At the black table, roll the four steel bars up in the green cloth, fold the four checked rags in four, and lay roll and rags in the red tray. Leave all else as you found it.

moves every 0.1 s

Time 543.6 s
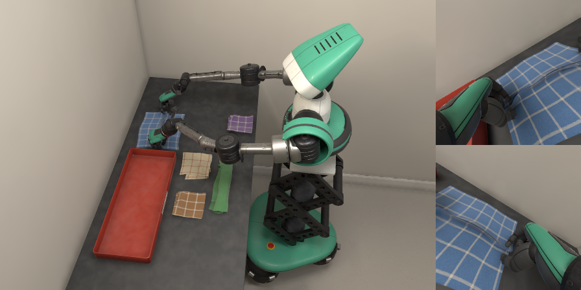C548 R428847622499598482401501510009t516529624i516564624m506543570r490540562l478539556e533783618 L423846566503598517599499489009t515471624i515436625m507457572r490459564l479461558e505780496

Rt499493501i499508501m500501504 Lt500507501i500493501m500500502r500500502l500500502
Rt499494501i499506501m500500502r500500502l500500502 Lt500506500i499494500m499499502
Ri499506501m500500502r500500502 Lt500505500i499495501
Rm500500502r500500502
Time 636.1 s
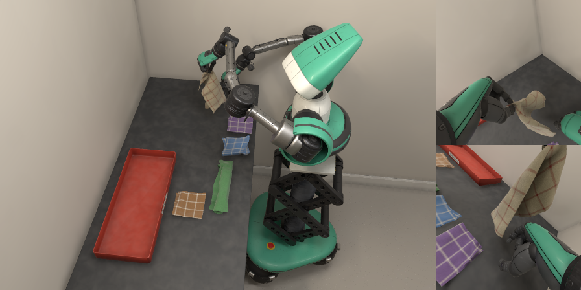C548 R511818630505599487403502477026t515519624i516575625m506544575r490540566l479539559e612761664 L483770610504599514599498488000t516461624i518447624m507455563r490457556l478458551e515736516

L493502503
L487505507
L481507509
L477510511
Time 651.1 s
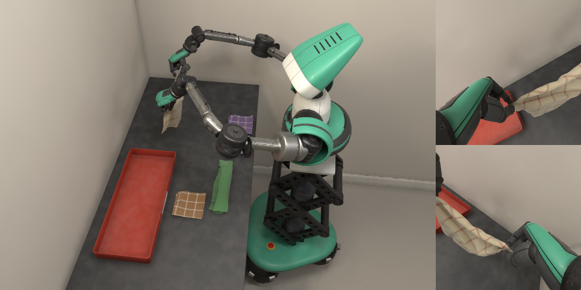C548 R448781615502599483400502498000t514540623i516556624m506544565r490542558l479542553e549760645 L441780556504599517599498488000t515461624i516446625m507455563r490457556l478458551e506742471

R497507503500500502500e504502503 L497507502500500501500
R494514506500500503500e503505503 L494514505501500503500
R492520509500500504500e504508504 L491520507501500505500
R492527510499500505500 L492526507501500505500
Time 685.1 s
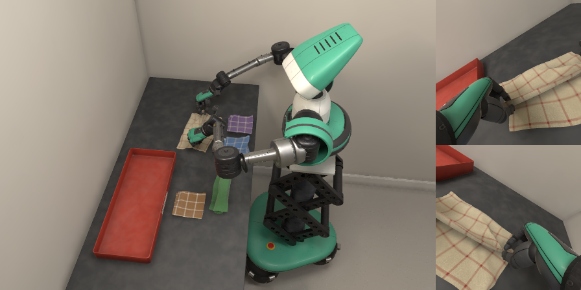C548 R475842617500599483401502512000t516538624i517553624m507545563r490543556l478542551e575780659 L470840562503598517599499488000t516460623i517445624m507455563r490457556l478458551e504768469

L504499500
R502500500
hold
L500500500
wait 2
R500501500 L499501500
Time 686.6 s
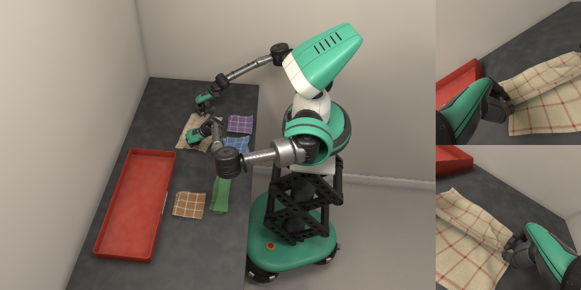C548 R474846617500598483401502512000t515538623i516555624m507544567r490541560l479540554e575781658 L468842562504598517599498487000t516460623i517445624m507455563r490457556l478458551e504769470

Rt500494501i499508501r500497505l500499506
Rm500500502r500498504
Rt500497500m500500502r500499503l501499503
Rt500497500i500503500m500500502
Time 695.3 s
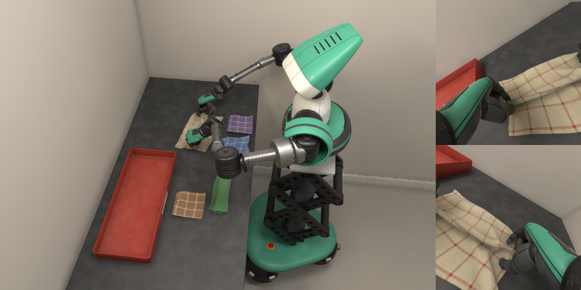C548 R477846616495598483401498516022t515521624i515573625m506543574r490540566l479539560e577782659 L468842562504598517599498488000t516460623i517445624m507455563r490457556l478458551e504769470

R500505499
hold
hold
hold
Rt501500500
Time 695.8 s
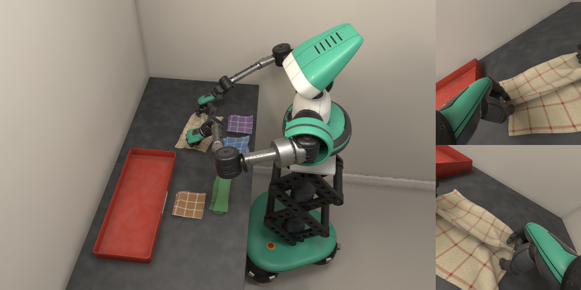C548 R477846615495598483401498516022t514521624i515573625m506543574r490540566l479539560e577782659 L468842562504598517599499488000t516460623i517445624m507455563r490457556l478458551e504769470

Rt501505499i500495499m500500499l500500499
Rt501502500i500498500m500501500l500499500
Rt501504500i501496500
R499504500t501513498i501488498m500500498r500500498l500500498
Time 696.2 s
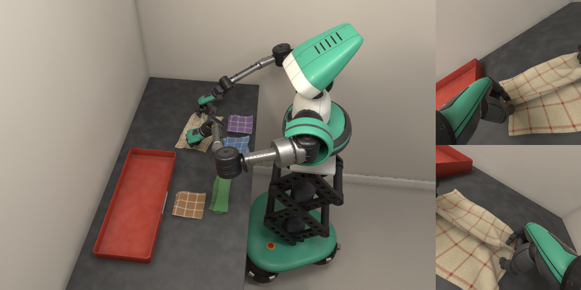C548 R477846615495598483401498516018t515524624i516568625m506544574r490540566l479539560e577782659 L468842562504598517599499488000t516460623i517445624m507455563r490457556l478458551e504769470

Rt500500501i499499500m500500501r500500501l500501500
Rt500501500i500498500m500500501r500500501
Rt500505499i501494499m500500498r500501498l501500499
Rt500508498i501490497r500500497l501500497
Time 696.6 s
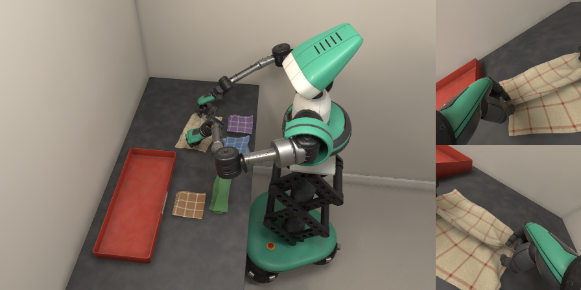C548 R476847615495598483401498516007t516531623i516561624m507544572r490541564l479539558e577782659 L468842562504598517599499488000t516460623i517445624m507455563r490457556l478458551e504769470

Ri501492498m500500497r500500497
Rt500502500i500499500m500500497r500500497l501500497
R500502501t499498501i499503501m500500497
Rm500500497r500500497l500500498
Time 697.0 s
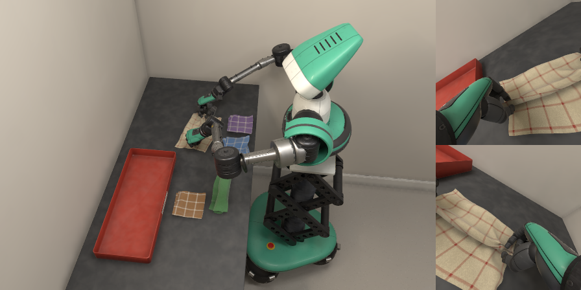C548 R476847615495598483401498516001t517535622i516558623m507544568r491540561l479539555e577783659 L468842562504598517599499488000t516460623i517445624m507455563r490457556l478458551e504769470

Ri499502501m500500497r499501498l500501498
Rt499498501i500500501m500500499l500501499
Rt500503500i501495499
Rt500510498i502489497m500500499r500501499l500501499
Rt500513496i502486495m500501498r500501498
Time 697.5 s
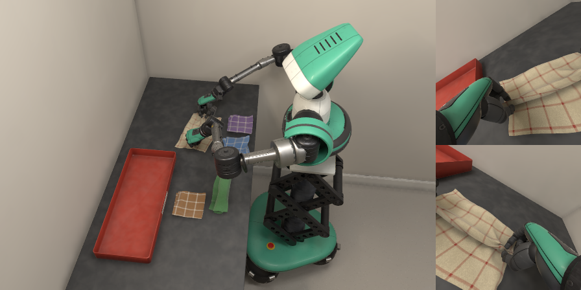C548 R476847615495598483401498516000t517538622i517554623m507544566r490541559l479541553e577783659 L468842562504598517599499488000t516460623i517445624m507455563r490457556l478458551e504769470

Rl500501498
Rt499508498i501492497m500501498r500501498
Rt499505499i501495498
Rt499503499i500496499m500500498l500500499
Rt499500500i500498500m500500499
Rt499499501i500500501m500500501l500500501
Rt499502500i500497499m500499502r500500502l501499502
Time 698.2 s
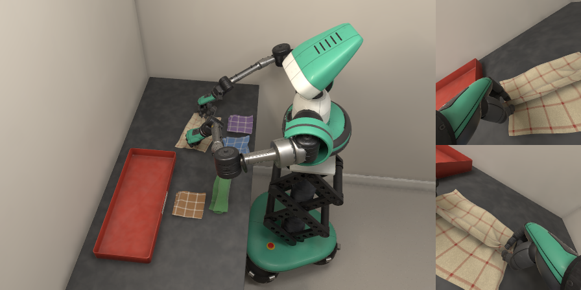C548 R476847615495598483401497516000t517538623i516555624m507545564r490543557l478542552e577782659 L468842562504598517599499488000t516460623i517445624m507455563r490457556l478458551e504769470

Rt500508498i502491497r500500501l501499501
Rt500509497i502490496m499500500l501500500
Rm500501499r500501498l500501499
hold
Rm500500499l500500499
hold
R500502500
R500500500 L501498500
R501497500 L502495500
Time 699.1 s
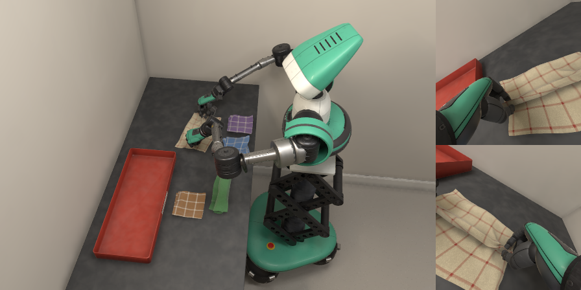C548 R476847615495598483401498516000t517539623i517554624m506545563r490543556l478542551e577782659 L468842562504598517599498488000t516460623i517445624m507455563r490457556l478458551e504769470

R502491500500499499500 L503491499
R504485500500498499500 L505487499
R504479500500498499500e503488504 L506483498
R504476500500498499500 L507479499
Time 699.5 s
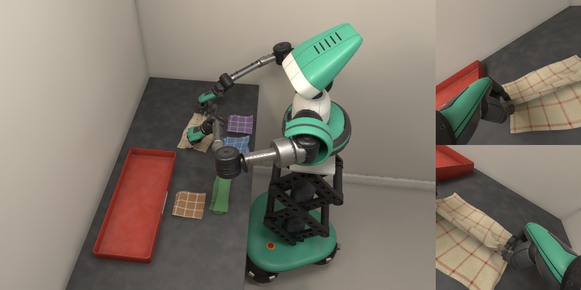C548 R478842615496598483401499514000t517539623i517554624m506545563r490543556l478542551e578780660 L470838562504598517599499487000t516460623i517445624m507455563r490457556l478458551e504767468

R503472500 L505476499e500485497
R503471500500499499500 L504473499
R502470500 L503471499
R501469500 L502469499
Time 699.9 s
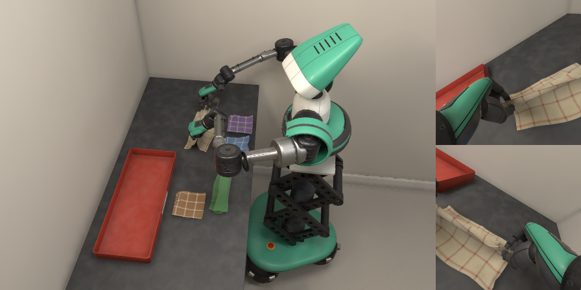C548 R479830615497598483401500512000t517539623i517554624m506545563r490543556l478542551e579776661 L471827561503598517599499488000t516460623i517445624m507455563r490457556l478458551e504762466

R499470500 L500470500
R496472500 L497472500
R490477501 L492477501
R484482502 L485482501e500491503
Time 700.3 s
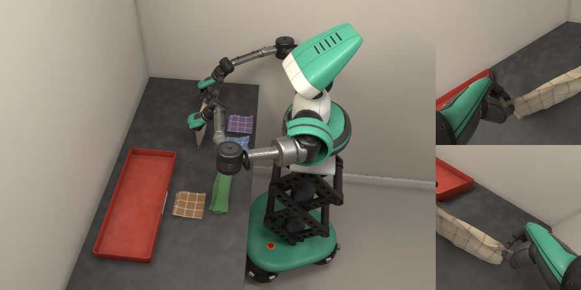C548 R477819616497598483401500512000t517539623i517554624m506545563r490543556l478542551e578774661 L470816561503599517599499488000t516460623i517445624m507455563r490457556l478458551e504758465

R477487503 L478487503500500501500e500491504
R472491503 L473491503
R470493503500500501500 L471493503
R471494503 L472494503501500501500
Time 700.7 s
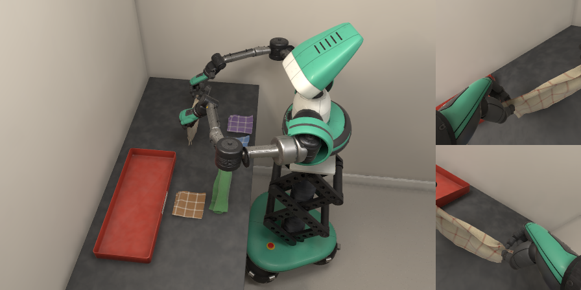C548 R467815617498598482401500512000t517539623i517554624m506545563r490543556l478542551e570773658 L460812563503599517599499487000t516460623i517445624m507455563r490457556l478458551e504756468

R473493504 L474493503501500502500
R477494503501500501500 L477494503
R483495502 L484496502
R489497501 L490498501500500501500
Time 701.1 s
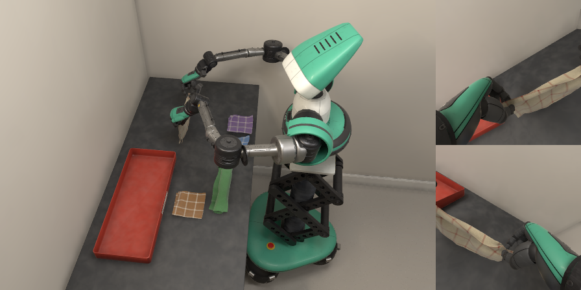C548 R458813618497598483401499512000t517539623i517554624m506545563r490543556l478542551e562774654 L451810564502598517599501487000t516460623i517445624m507455563r490457556l478458551e503756471

L495499500
R499499500500500501500
hold
hold
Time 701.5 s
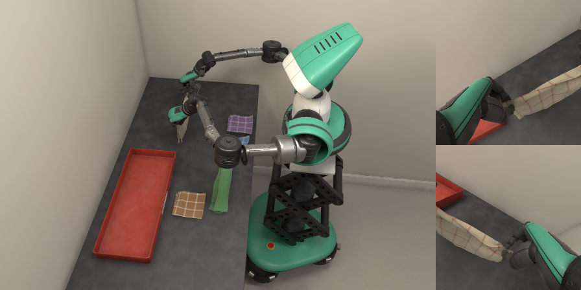C548 R456813618496598483401498512000t517539623i517554624m506545563r490543556l478542551e562774653 L450810564501598517599501487000t516460623i517445624m507455563r490457556l478458551e503756472

hold
hold
hold
L501499500
hold
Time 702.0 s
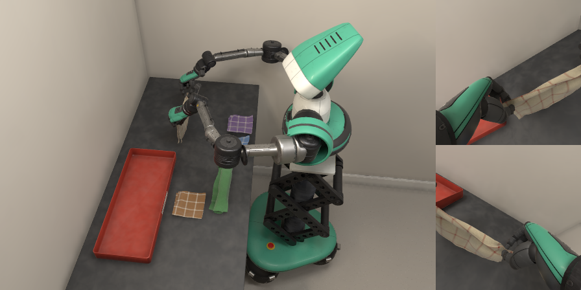C548 R456813618496598483401498512000t517539623i517554624m506545563r490543556l478542551e562774654 L450810564501598517599501487000t516460623i517445624m507455563r490457556l478458551e503756471

hold
hold
hold
R500502500500500501500 L499502500500500501500
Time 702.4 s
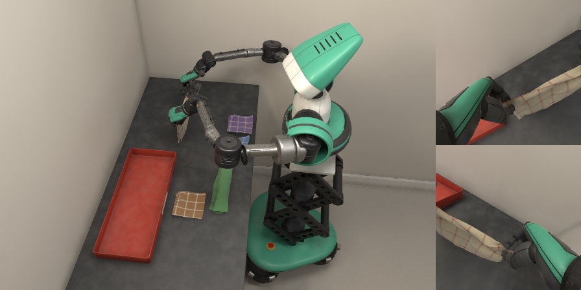C548 R456813618496598483401498512000t517539623i517554624m506545563r490543556l478542551e562774654 L450810564501598517599502487000t516460623i517445624m507455563r490457556l478458551e503756471

R499505500500500502500 L499505500500500502500
R498509501500500504500e503501502 L498510500501500504500
R497513501501500505500 L497513500501500506500
R498517500501500507500 L498517499501500507500e500505498
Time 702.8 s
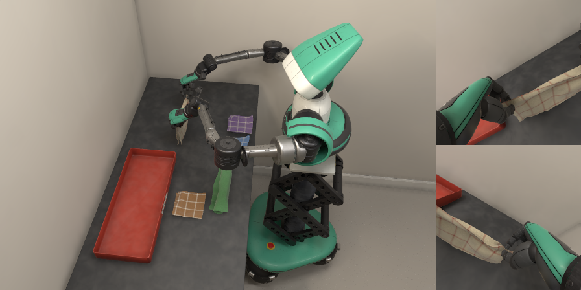C548 R455817619491598484401493512000t517539623i517554624m506545563r490543556l478542551e563775654 L448814564495598518599508487000t516460623i517445624m507455563r490457556l478458551e503758471

R500520499501500507500 L500520499501500507500
R505521499501500507500 L506521498501500507500
R510521499501500506500 L511522498501499506500
R516521498500500506500 L516521497501499506500
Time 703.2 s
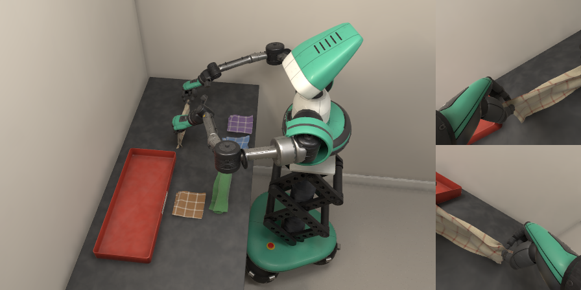C548 R457826618482597485402484512000t517539623i517554624m506545563r490543556l478542551e567778656 L451822563486597519598517488000t516460623i517445624m507455563r490457556l478458551e503762470

R519521498500500505500 L520522497501500505500
R521521497500500505500 L522521498500500505500e501509495
R521520497500500505500 L522522497500500504500e501510497
R521519497500500505500 L522520498500500504500e501511497
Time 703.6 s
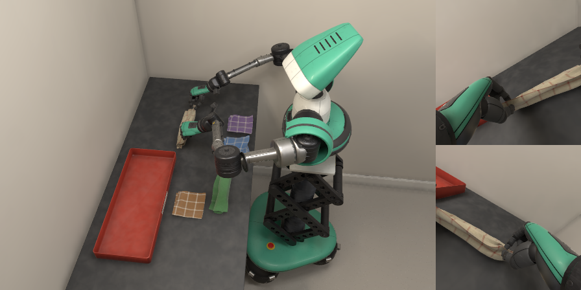C548 R465834617475596485404476512000t517539623i517554624m506545563r490543556l478542551e575781658 L459831562480596520597523488000t516459623i517445624m507455563r490457556l478458551e504766468

R521518497500500505500 L522520497500500505500e501512498
R521517497501500505500 L522519497501500506500e501512499
R521516497501500505500 L523518497501500505500e501512500
R521514497500500505500 L523515497501500505500e501511500
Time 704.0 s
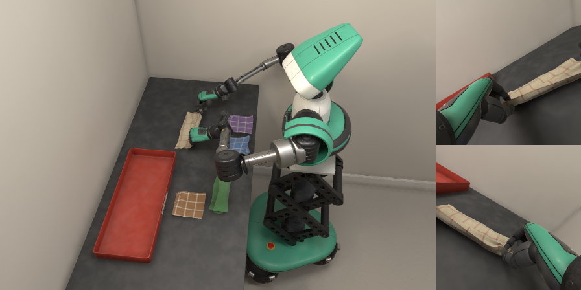C548 R473840616468594487405470512000t517539623i517554624m506545563r490543556l478542551e583783660 L467838561473594521595530489000t516459623i517445624m507455563r490457556l478458551e504771468

R520513497500500505500 L523514498500500505500
R520510498500500504500 L521512498500500504500
R519508498501500503500 L520509498500500503500
R517505498500500503500 L518506497501500503500
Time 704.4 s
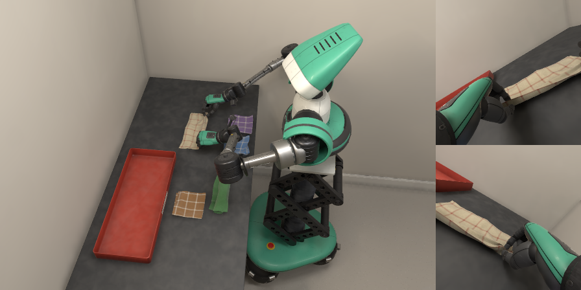C548 R480844615463592487407464511000t517539623i517554624m506545563r490543556l478542551e590784661 L476842560467592521593535489000t516459623i517445624m507455563r490457556l478458551e505775468

R515504498500500502500 L516504498
R511502498 L511503498500500501500
R506501499 L507502499
R503500499
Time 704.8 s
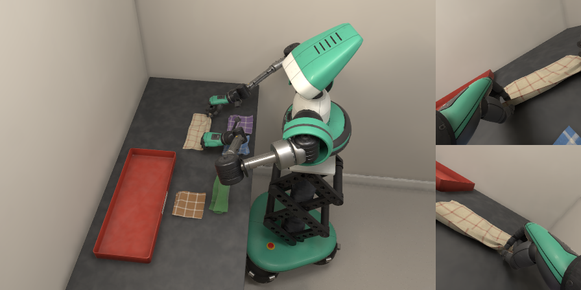C548 R484845615462591487408463512000t517539623i517554624m506545563r490543556l478542551e593784662 L480844560466591522592537489000t516459623i517445624m507455563r490457556l478458551e505777468

R501500500
hold
L500499500500500501500
hold
R500500500500500501500 L501500500
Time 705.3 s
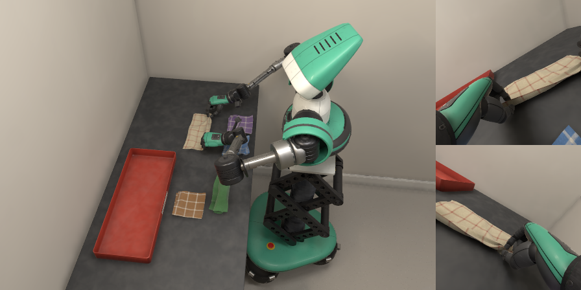C548 R484845615462592487408463512000t517539623i517554624m506545563r490543556l478542551e594784662 L480844560465591522592538489000t516459623i517445624m507455563r490457556l478458551e505778468

hold
hold
hold
R501500500500500499500t501517493i503482492 L500500500500500499500t502482493i503518492m500501501r500500501l500500501
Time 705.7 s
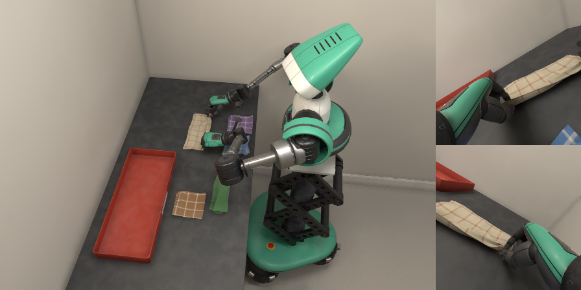C548 R484845615461591487408462512000t517539623i517554624m506545563r490543556l478542551e594784662 L480844560465591522592538489000t516459623i517445624m507455563r490457556l478458551e505778468

Rt502524489i505475487 Lt502476489i504524488
R501499500500500498500t501521491i504478489 L500499500500500498500t501480491i502521490
R501499500500500497500t501520491i504480490 L501499500500500497500t500482492i501519491m500500499r500500499e499494500
R502499500500500496500t501514495i503485494m500500502r500499502l500499501 L502499500499500496500t500488495i501514494m500500502r500501501l501501501
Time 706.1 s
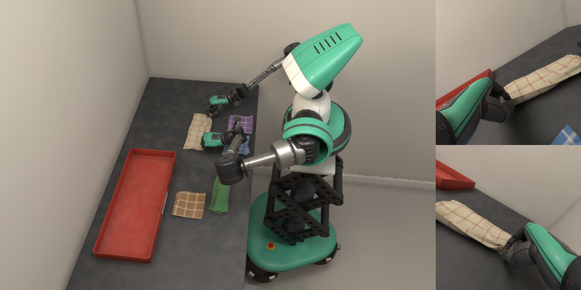C548 R485845615464592487407466512000t517539623i517554624m506545563r490543556l478541551e593783662 L480844560468592522593534489000t516459623i518444624m507455563r490457557l478458552e505777468

R502500500499500495500t499502500i500498499m500500504r500499504l501498505 L502500500499500495500t499500500i499503499m499500506r500502504l501501503
R502500500499500495500t498493502i498507501m500498508r500497507 L502499500499500495500t499509501i498494501m499501509r500501505l500501505
R502499500500500495500i498507501m500499508r500498507l500499503 L501499499500500495500r500501504l500501503
R503499499500500494500t498489501i498510501l500500502 L502499499500500495500t499512501i498490501m500500505l500501502
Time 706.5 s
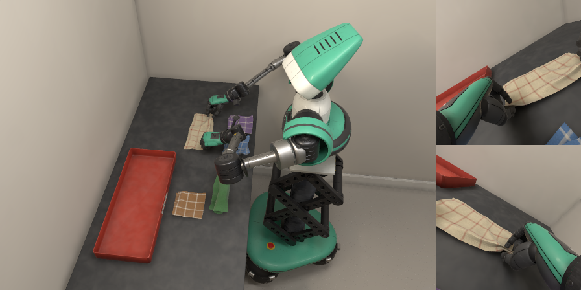C548 R486845615471595486405472512004t515533624i516561625m506543572r490540564l478539556e593782662 L481844560475595521595528489004t515466624i516439625m506456573r490459562l478460556e505776468

R503499499499500494500t499496500i499503500l500500502 L502500499499500494500t500505501i500496501m500500502r500500502l500500502
R503500500499500493500t500495500i499505500m500500502r500500502 L503500500499500493500t500506500i500495500m500500501r500500502l500500502
R503500500499500492500t501499500i500502500l500500502 L503500500499500491500t500502500i500498500r500500502
R504500499499500490500t501495500i500505500 L504500499499500490500t500504500i499496500r500500502
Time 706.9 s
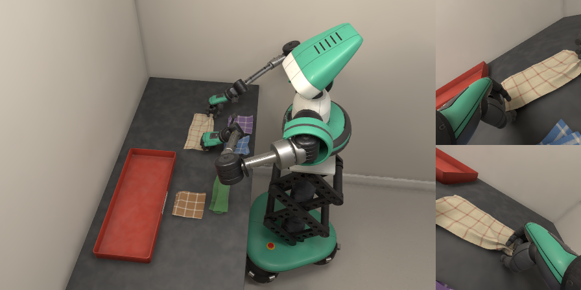C548 R487845615479597485403481512011t515528624i515565625m507543574r490540566l478539558e591781662 L482844559483597520597519488012t515473624i516434625m506456574r490459564l478460558e505775467

R505500499499499490500t500498500i500502500 L504499499499500490500t500502500i499498500l501501501
R506500499499500490500t500496500i500504500l501500501 L505500499499500490500t500504500i499496500r500501501
R508500499499500491500 L505500499498500491500t500502500i500498500
R510499499499500492500t500497500i500503500e498493501 L507500499499500493500t500503500i500497500l500500501e499494500
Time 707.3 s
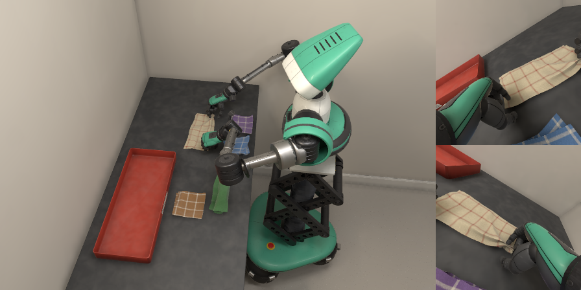C548 R491845614493598483401495512018t515524624i515570625m507543575r490540567l479539559e589780662 L485844559498598518599505488017t515476624i515431626m506456574r490460566l479461559e505774465

R512499499499500494500t500498500i500502500 L508499499499500494500e499495500
R512497499500500495500t500498500i500502500 L509497499499500495500t500502500i500497500e500497499
R512496498500500496500t500498500i500502500 L508495499499500496500t500502500e500497498
R508489499500500497500t500498500 L507489499
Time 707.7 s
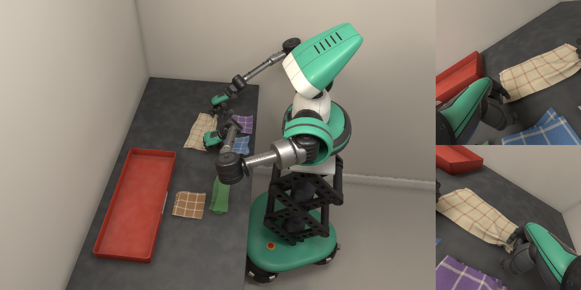C548 R496844614500599483401502513021t515522624i515572625m507543575r490540567l479539559e590777663 L489843559504599517599498488021t514478624i515428626m506456574r490460566l479461560e505772465

R506484499t500498500i500501500 L506484499500501499500t501502500i500499500
R502479499500498500500 L502479501500502500500
R501479498501495501500i500501500 L498479502499505500500t500501500i500499500
R499482496503491501500t500499500 L494482503499509501500
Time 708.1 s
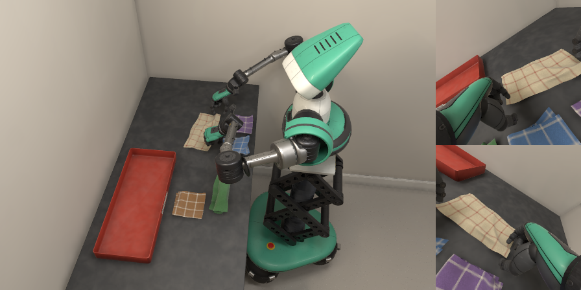C548 R497837613500599484400501508023t515520624i515573625m507543575r490540567l479539559e592775664 L489835559505599516599498483023t515480624i515427626m506456574r490460566l479461560e505769464

R498486494504487502500i500501500 L490486504499512501500i500499500
R497490492505484502500t500499500 L487491505498516501500t500501500e501490495
R496493491505482502500t500499500 L486493506498518502500e500488498
R496494490506481501500 L485494507498519502500t500501500e500489498
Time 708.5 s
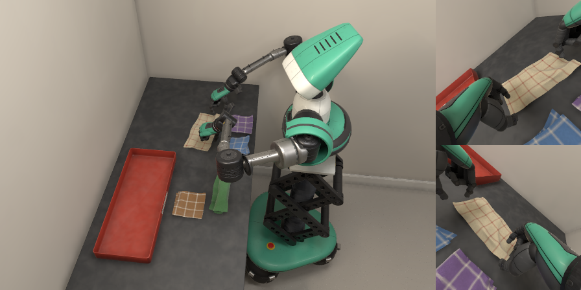C548 R495833610501600491401499486025t515519624i515574625m507543575r490540567l479539559e591774663 L484832561505599512593500462024t515480624i515426626m506456574r490460566l479461560e505764462

R497495491506481501500t500499500i499501500 L485494507497518501500i500499500
R497493491506482502500 L484493506497518501500
R497494491505482502500t500499500i500502500 L485494506498519501500t500502500i500498499
R497494491505481502500i500501500 L486494506498519502500
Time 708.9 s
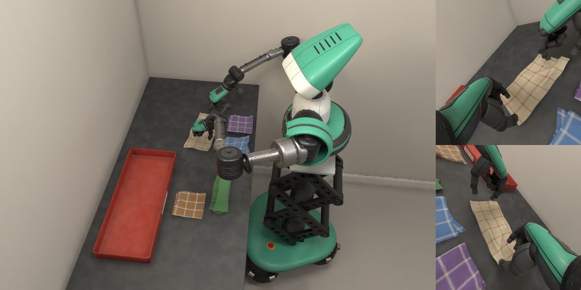C548 R494831607500600499408500461026t515519624i515576625m507543575r490540567l479539559e587775663 L478830563507600507580499440026t515482624i515425625m506456574r490460566l479461560e505761462

R497495491505481502500t500499500i500501500 L486494507498519502500
R497495491506482502500 L486495508498519502500
R496496491506482502500 L486497510498519502500
R495498489505481503500 L488498513499518502500
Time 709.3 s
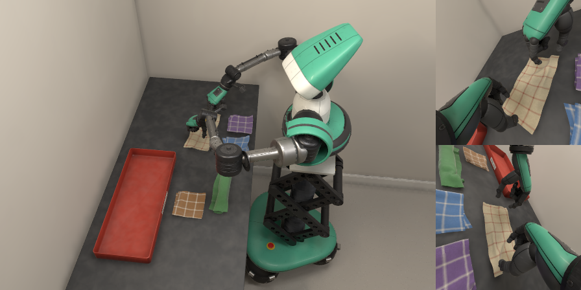C548 R492829603497600506421501439027t515518624i515576625m507543575r490540567l479539559e583776662 L472828567505600502562498421027t515482624i515424625m506456574r490460566l479461560e504760465

R495501488504481504500t500499500 L490500515499518502500e497499515
R494503488503482505500 L491502517499519503500
R494503488502482505500 L491503519499519504500
R493504487502481505500 L492505520500519503500
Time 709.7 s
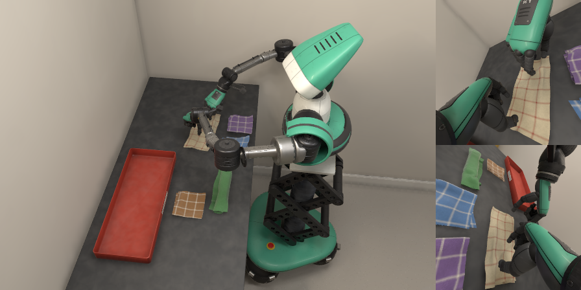C548 R490830598488599509439500421028t514517624i515576625m507543575r490540567l479539559e579777660 L469829574501600500540499408027t515482624i515424625m506456574r490460566l479461560e503761472

R493504487503481505500i500501500 L492504519500519503500t500501500
R493504488503481506500e487502495 L492504519499519503500
R493504487503482506500 L492504519499519503500
R493504488503482506500 L492504519499519503500
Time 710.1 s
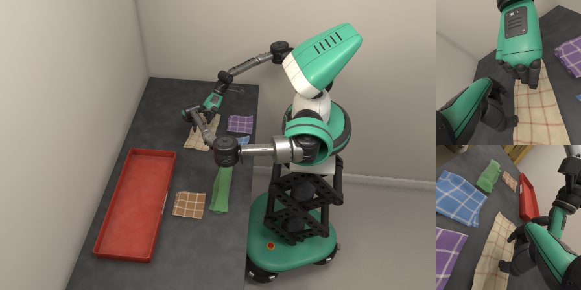C548 R486832593478597508462499408028t514517624i515577625m507543575r490540567l479539559e574779658 L465830582498600499514499401028t515483624i515424625m506456574r490460566l479461560e502767482

R494504488503482505500t500499500 L492504519500518504500i499499500
R494504489503483504500 L492503517500517503500
R494503490502485504500 L493503515500515503500
R496502493501489503500 L496502511500511502500
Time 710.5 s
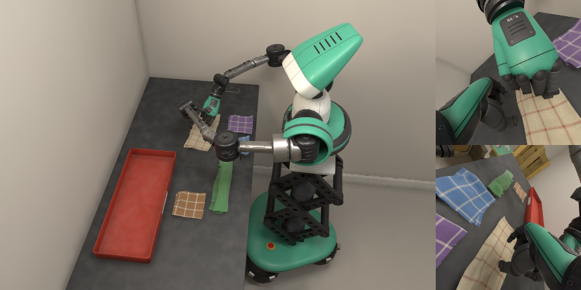C548 R483833589471596506483501401029t514517624i515577625m507543575r490540567l479539559e568781656 L462832588494600499492499400029t515483624i515423625m506456574r490460566l479461560e503772493

R498501496501493502500 L498501507500507502500
R499500498 L499500503
hold
L500500500500500500500
hold
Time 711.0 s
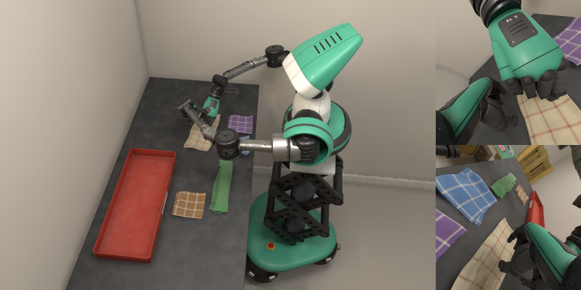C548 R483833588470595506487502401029t514517624i515577625m507543575r490540567l479539559e567782655 L462832590493600499488499401029t515483624i515423625m506456574r490460566l479461560e504773497

hold
R502502500500501500500 L502502501500501500500
R503505500500502500500i500501500 L504505502500502500500t500501500
R505511499499504500500 L506511503500505500500
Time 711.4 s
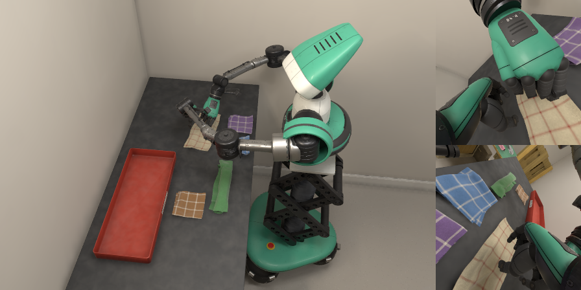C548 R483834588470595506487502401029t514517624i515577625m507543575r490540567l479539559e568782655 L462833590493600499487498401029t515483624i515423625m506456574r490460566l479461560e504774497

R505515499499506500500t500499500 L508514505500506500500i500499500
R506518499499507500500 L509518505500507500500
R506518500500506500500 L508518505501506500500
R505516500500504500500 L505517503501504500500e503507506
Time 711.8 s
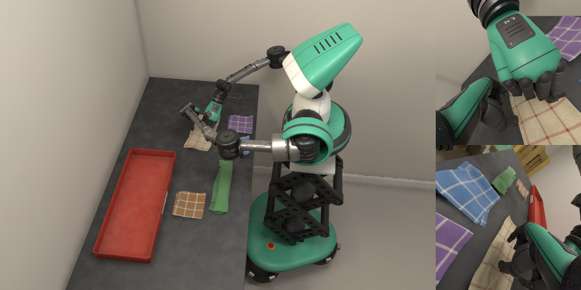C548 R485841588470595508478501402030t514516624i515578625m507543575r490540567l479539559e570784655 L465840592493600500478499402030t515484624i515422625m506456574r490460566l479461560e506778500

R503514499500503501500 L503514501500502500500
R501511499t501500500 L501511500
R500510500500500500500 L501510500500501500500
R500507500 L500507500
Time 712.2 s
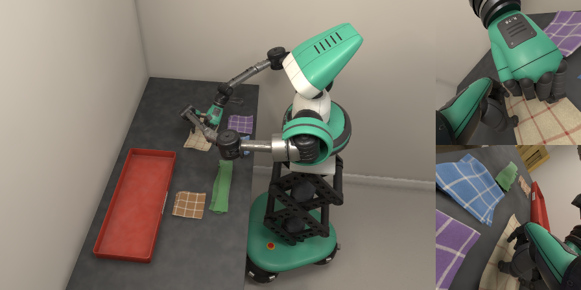C548 R486846588470595508476501403030t515516624i515578625m507543575r490540567l479539559e571785655 L466845592493600501476499403030t515484624i515422625m506456574r490460566l479461560e507780502

R500504500 L500505500
Li500500501
Ri501501500 Li501499501
Rt501500500
hold
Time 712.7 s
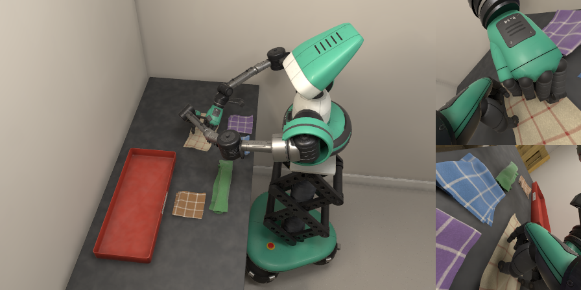C548 R486846588470595508476501403030t515515624i515577625m507543575r490540567l479539559e571786655 L466845592493600502476500403030t515484624i515423625m506456574r490460566l479461560e507781502

hold
Rt501502500i501499500 Lt500499500i500500501
Rt501505500i501496500m500500499r500500499 Lt501496500i501504500l500500499
Rt501510499i501490499m500500497r500500497l500500498 Lt501491499i501509499m500500497r500499498l500500497
Rt501515498i501486498 Lt501490499i501510498r500500497l501500497
Rt501513498i501487498m500500497r500500497l500500497 Lt501492499i501509499m500500497r500500497
